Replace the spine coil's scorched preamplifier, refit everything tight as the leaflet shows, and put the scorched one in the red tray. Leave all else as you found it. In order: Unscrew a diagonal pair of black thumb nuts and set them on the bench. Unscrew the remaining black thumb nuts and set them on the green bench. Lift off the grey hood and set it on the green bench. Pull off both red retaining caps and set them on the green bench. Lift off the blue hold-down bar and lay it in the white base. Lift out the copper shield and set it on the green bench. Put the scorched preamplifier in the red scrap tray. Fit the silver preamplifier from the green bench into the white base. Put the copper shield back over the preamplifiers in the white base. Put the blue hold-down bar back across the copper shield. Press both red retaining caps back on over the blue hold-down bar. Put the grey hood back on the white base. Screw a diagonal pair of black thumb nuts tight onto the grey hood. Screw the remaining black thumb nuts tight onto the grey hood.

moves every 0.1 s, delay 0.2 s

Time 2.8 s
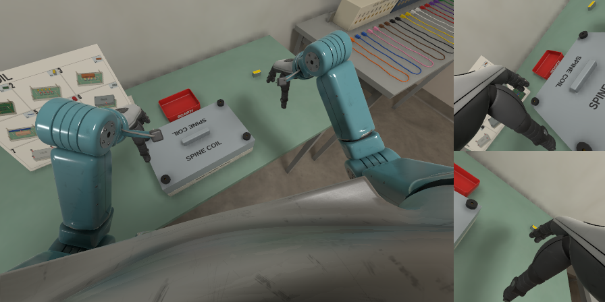C562 R544605361500600500475500597096t515488623i521606624m504606625e586592286 L451597312500600500525500403096t515512623i521394624m504394625e431601245 E486562

hold
R500497500 L500497500e504498499
R500489500e502488500 L500490500e510492497
R500482500e504479500 L500482500e514485496
R500480500e504476499 L500480499e515482495
R500484500e503480499 L501484500e515485495
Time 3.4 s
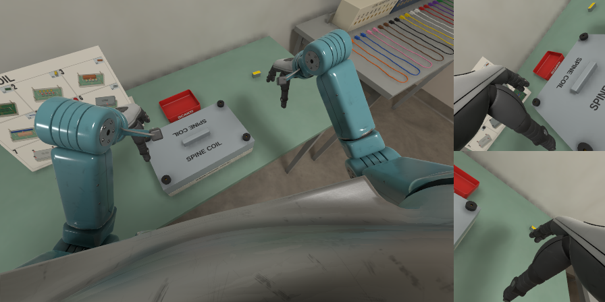C562 R544604361500600500475500597096t515488623i521606624m504606625e586592286 L451596312500600500525500403096t515512623i521394624m504394625e433601245 E486562

R500492500e503489500 L500492500e513493496
Le508499498
hold
hold
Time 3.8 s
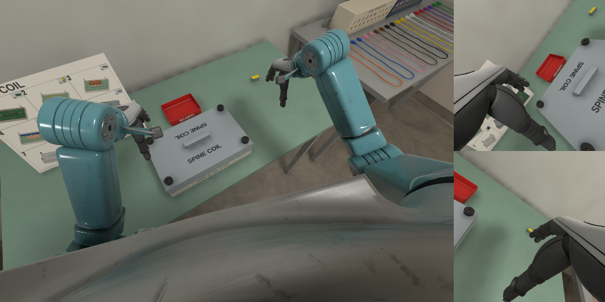C562 R543605362500600500475500597096t515488623i521606624m504606625e587591288 L450597313500600500525500403096t515512623i521394624m504394625e439602245 E486562

hold
B502495507
B507484523
B512472540
B517462553
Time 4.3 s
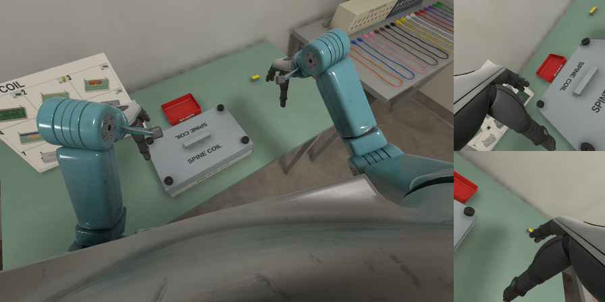C562 R543605362500600500475500597096t515488623i521606624m504606625e588591289 L450597313500600500525500403096t515512623i521394624m504394625e440602245 E486562

B519457561
L500500501 B520456562
B518461557
B514469545
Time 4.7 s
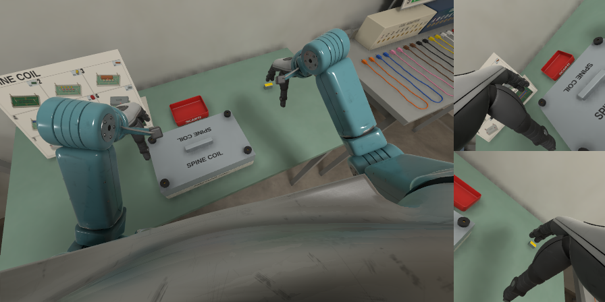C562 R543605362500600500475500597096t515488623i521606624m504606625e587591288 L450597313500600500525500403096t515512623i521394624m504394625e439602244 E486562

B509480529
hold
hold
B500500500
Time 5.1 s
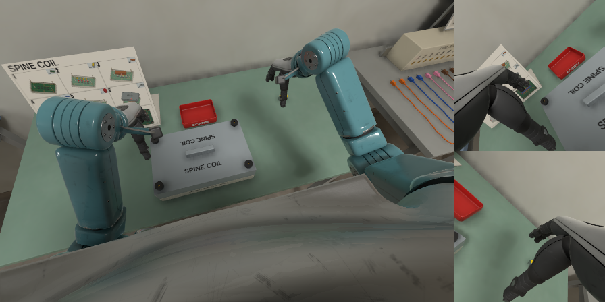C562 R543605362500600500475500597096t515488623i521606624m504606625e587591287 L450597313500600500525500403096t515512623i521394624m504394625e439602244 E485562

E509494
E530481
E552468
E558465
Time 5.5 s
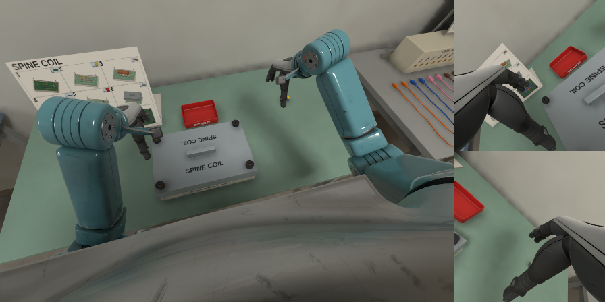C562 R544605362500600500476500597096t515488623i521606624m504606625e588591287 L451597314500600500525500403096t515512623i521394624m504394625e440602245 E486562

E544474
hold
hold
hold
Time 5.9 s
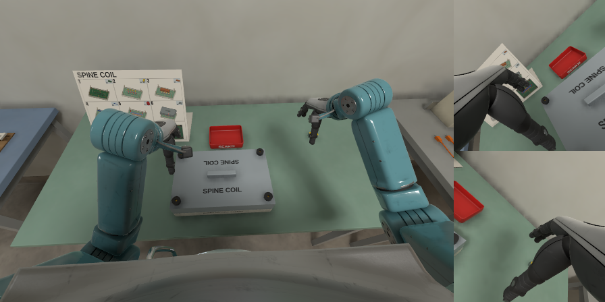C554 R571607348500600500497500600096t515488623i521606624m504606625e597593265 L469599320500600500504500400096t515512623i521394624m504394625e444605256 E498554

hold
hold
hold
hold
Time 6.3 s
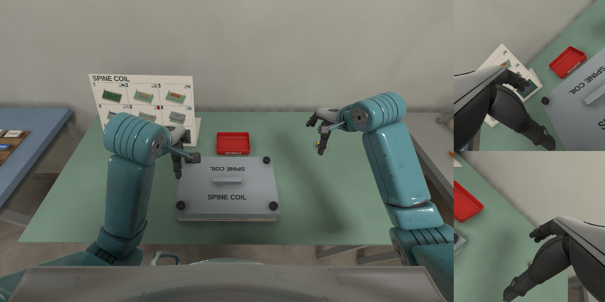C553 R575608345500600500500500600096t515488623i521606624m504606625e598594262 L472599321500600500500500400096t515512623i521394624m504394625e445605257 E500553

hold
Li501500500m501500500
Li502500500
Li502500500m502500500
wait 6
Ri501500500m501500500
Ri502500500
Ri502500500m502500500
hold
hold
hold
hold
R492506489500501500500t500502501i501495501m500498500 L499505504500511500500t500498501i501505501m500502500e481499502
R482512476500503500500t500507501i501489501m500492500 L498511509500522500500t500493501i501511501m500508500e459496505
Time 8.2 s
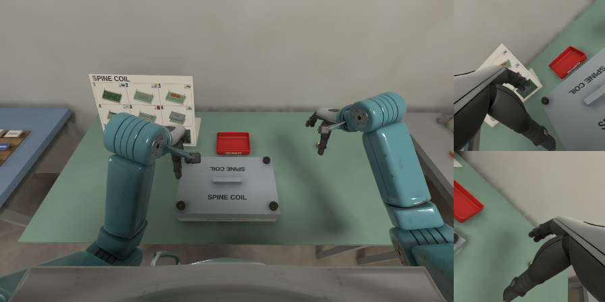C553 R575608345500600500500500600096t515488623i523606624m506606625e598594262 L472599321500600500500500400096t515512623i523394624m506394625e445605257 E500553

R473517465500504500500t500512501i500486501m500488500 L496517512500532500500t500488501i500514501m500512500e450493505
R469520459500504500500t500513501i500488500m500488500 L496520514500539500500t500487501i500512500m500512500
R467522457499504500500i500489500m500488500 L497521516500543499500i500511500m500512500
R467522456499505500500t500505499i500489500m500488500 L497521517500543499500t500495499i500511500m500512500
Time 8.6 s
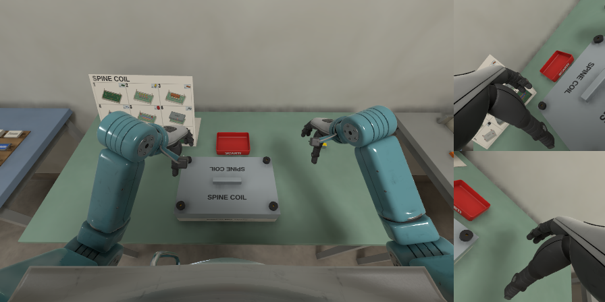C553 R568612337500600500504500600089t515493624i524595626m506599625e596598255 L471604324499600500473500404088t515507624i524405626m506401625e432603259 E500553

R467522456500505500500t500503498i500489500m500488500 L496521517500543499500t500497498i500512500m500512500
R468522457500505500500t500508499i500489500m500488500 L495522516500543499500t500492499i500511500m500512500e487484521
R469521458500504500500t500510500i500495500m500488500 L496521516500543499500t500490500i500505500m500512500e495483526
R471519461499504500500t500511500i500495500m500495500 L497521517500543499500t500489500i500505500m500505500e502481532
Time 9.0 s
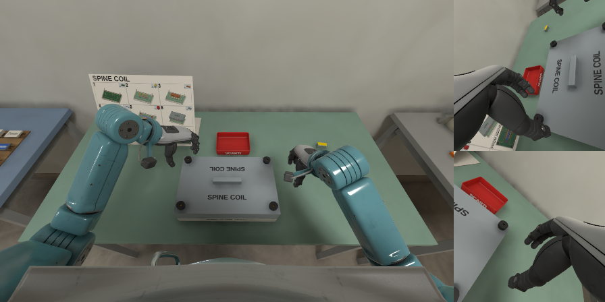C553 R554621318500600500511500599063t515504625i524581626m506584625e590604240 L470613331499600500422499437063t515496625i524420626m506416625e419598264 E500553

R477515470499503500500t500511500m500496500 L496521517500543500500t500489500m500504500e508478536
R484510480500502500500t500504499i500495499m500497499 L496521516500542500500t500496499i500505499m500503499
R492506490500501500500t501519496i499488497m500488496 L496520516500540500500t501481496i499511497m500512496
Rt500502500i500501500m500499500 L497518514501537500500t500498500i500499500m500501500
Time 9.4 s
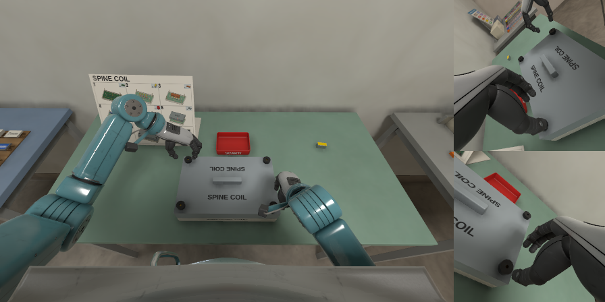C553 R543629302500600500516500599042t515516625i524573626m506574625e583607226 L469622338500600499400500495042t515484624i524427626m506426625e420590276 E500553

Rt501511498i499497499m500496499 L498514511501529500500t501489499i499503500m500504500
Rt499494501i500506501m500506502 L498510508500519500500t499506501i500494501m500494502
Rt500496501 L499505504500510500500t500504501
Ri501504501 Lt499506501
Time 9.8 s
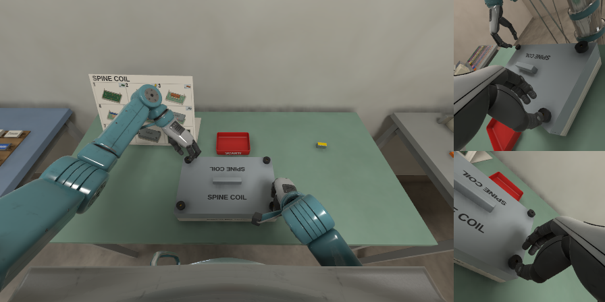C553 R541630300500600500517500598028t516526623i523569625m506568624e582607223 L467629343500600500411500545028t516474623i523431625m506432624e428579290 E500553

hold
hold
R500509499 L499510500
R499518499 L498518501
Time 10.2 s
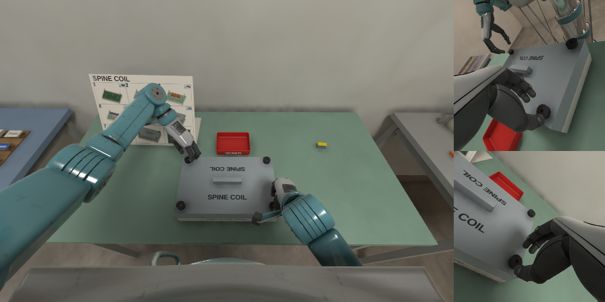C553 R541630300500600500517500598035t515522624i524572625m506572625e582607224 L467630344500600500415500553035t515478624i523428625m506428625e431576293 E500553

R499520499 L499519501
R499515500 L500514500
R500508500 L500508500
hold
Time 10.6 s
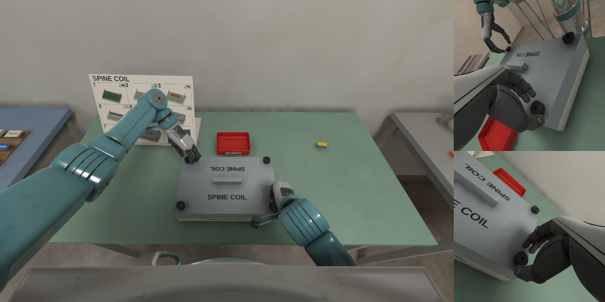C553 R540636300500600500517500598036t515522624i524572625m506572625e582606221 L467636344500600500415501553035t515478624i523428625m506428625e433576294 E500553

hold
hold
Rt500505500i500496500m500495500 L500500500500499501500t500495500i500504500m500505500
R500500500500499500500 L501500500
R500500500500498500500i500495500m500495500 L501500500500498500500t500495500m500505500
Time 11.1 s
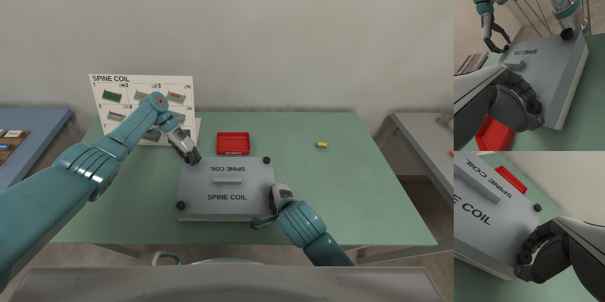C553 R540638299500600500517500599036t515522624i524572625m506572625e583606221 L467638344500600500415500553035t515478624i523428625m506428625e434576294 E500553

R500499501500498500500t500504500i500495500m500495500 L501500500500498500500t500496500i500504500m500505500
R500499500500497500500i500495500m500495500 L500500500500497500500t500496500m500505500
R500500500500496500500t500503500i500495500m500495500 L500500500500496500500t500501500i500503500m500505500
R500500500500494500500t499499500i500495500m501500500 L500500500500493500500i500504500m501500500
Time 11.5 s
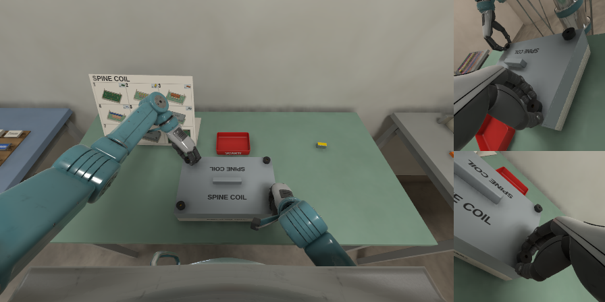C553 R540638300500600500516500599026t516526624i524567625m506567625e583606221 L467638344500600500414500551026t515473624i523432625m506433625e434576293 E500553

R500500500500488500500t500504499i499499499m500498499 L500500500500488500500m500499500
R499501500500471500500t500510498i499497499m500496498e541486514 L499500500501472500500t500498500i500499500m500502499
R500501499500454500500t501514496i499495498m499493497 L499501500501455500500t501492498i500501499m499505498
R500500499499446500500t500515496i499494498 L500500500500445500500t501486497i499505499m499508498
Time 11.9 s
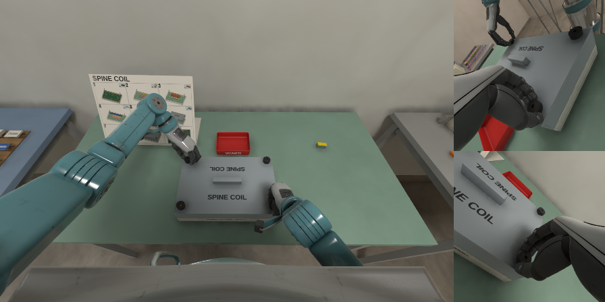C553 R540638300500600500505500600022t516527624i524563626m507565626e587605222 L467638344499600500409500542024t515474624i524436625m507435626e431579291 E500553

R500500500499444501500i499494498m500493497 L500500500500443499500t502484496i499507498m500509497
R500500500499443501500 L500500500501443499500m500508497
R501500500500444501500 L501500499501444499500t502485496i499507498m500508497e507527458
R501500501499444501500e511475545 L501500500501444499500
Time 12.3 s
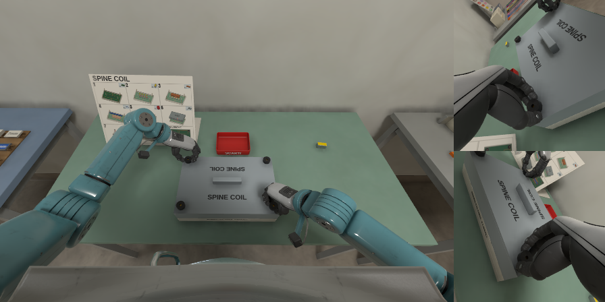C553 R540638299501600500437501578019t516529624i523563625m506564625e612592236 L467638345499600499404499471019t514471624i524436625m506437625e421593274 E500553

R500500501499444501500 L501500500501443500500e528521470
R500500501499443501500 L501500499500443500500t503485496e521512484
R499500501500443501500 L501500500500443500500e514504498
R499499501500443501500 L501500500500443500500e513497512
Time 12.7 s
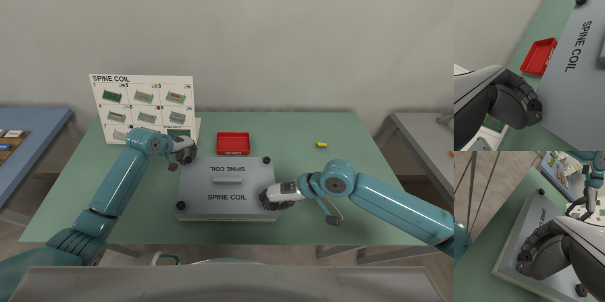C553 R541638299501600500400501509019t516529624i524563625m506564625e618581255 L467638345500600500455500411019t514471624i524436625m506437625e427603259 E500553

R499499500500443500500 L501500500501443501500e516493523
R498500500499443500500 L501500500501443501500e528492525
R498499500499446500500 L501499500501447501500
R498499500500465500500 L501499500500466501500
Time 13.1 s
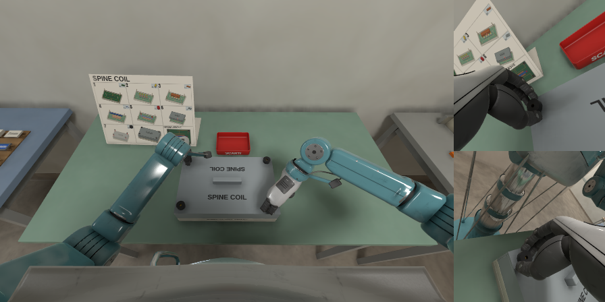C553 R541638300500600501425500433019t516529624i524563625m506564625e608581271 L467638344501600500535499406019t514471624i524436625m506437625e433602262 E500553

R498499500500486499500
hold
Lt503487496i499505498m500507497
Lt503490498i499504499m500506498
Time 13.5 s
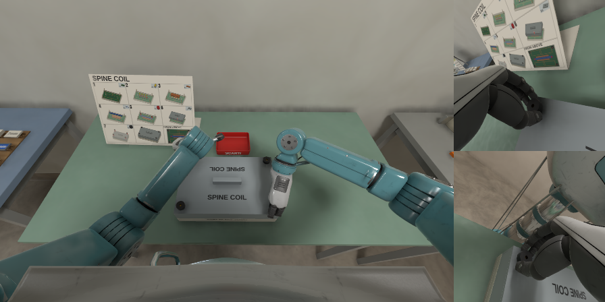C553 R541638300500600500467500406019t517529624i524563625m506564625e598580280 L467638344500600500576500435019t514471624i524436625m506437625e445601267 E500553

R498500500500501500500t499507498i500497499m500497499 L501499500500501500500t501495499i500502500m500503499
R498500500500503500500t500499500i500499500m500499500 L501499500500503500500t499500500i500501500m499500500
R499499500500506500500i500501500m500501500 L501500500500506500500t500501500i500499500m500499500
R499499500500509500500t500499500i500502500m500502500 L501500500500510500500t500501500m500499500
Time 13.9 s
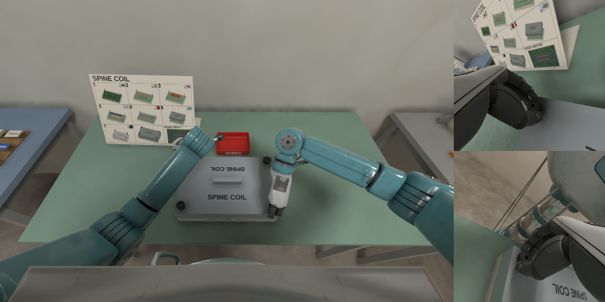C553 R541638300500600500467500406020t517529624i524563625m506564625e598580280 L467638344500600500575500434020t515471624i524436625m507437626e445600267 E500553

R499500500500521500500t500499500i500503500m500503500 L500500500500521500500t500502500i500498500m500498500e476502496
R499501500500539500500t500498500i500503500m500503500 L500500501500539500500t500503500i500498500m500498500e455499495
R500500500500552500500t499495500i500505500m500505500 L500500500499551500500t500505500i500495500m500493499
R501500499501556500500t499496500i500505500 L500500499499556500500i500496500
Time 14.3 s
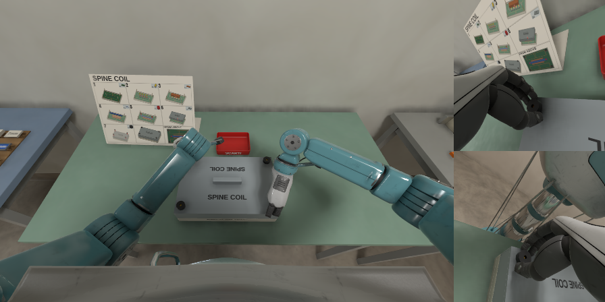C553 R540637300500600500451500413024t517526624i524565625m506566625e601581278 L467638344500600500563500422024t515473624i524434625m506434626e440601266 E500553

R501500500501556500500 L500501499500557499500m500496500e445480501
R500500500500556501500 L499500500500557499500m500499500
R500500500500555501500t499500500 L498500500499555499500
R500500500501553501500e511506461 L499500500499553499500
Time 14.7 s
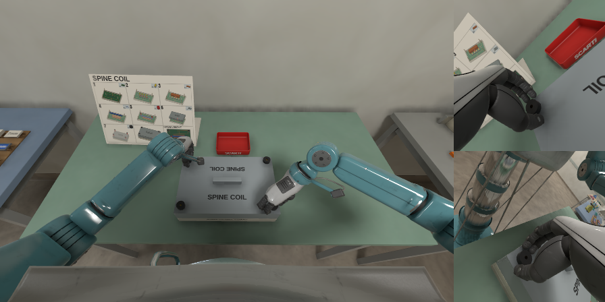C553 R540638300501600500404501471033t516522624i524570625m506571625e614581263 L467638344499600500490500400034t515478624i524429625m506428625e417597265 E500553

R499500500501552501500 L499499501499551499500
R499500500501551500500 L498499501499551499500
R499500500501552500500 L498499502499551499500
R500500501501554500500 L500499502499553499500
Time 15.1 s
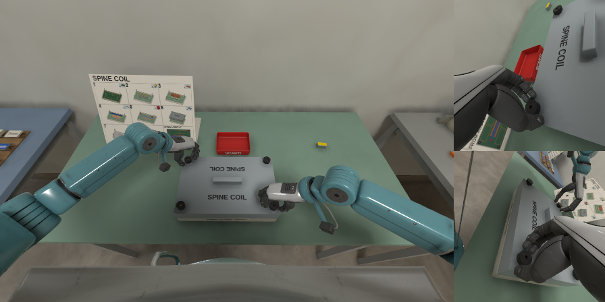C553 R541638300500600499408501538034t515522624i524571625m506571625e619583247 L467638344499600500430499429034t514478624i524429625m506428625e405585273 E500553

R501500501501556499500 L500499501499555499500
R501499501501556499500 L501499500500556499500
R500499500500552499500 L500500500500551500500
R500500499500533499500 L500499500499532501500
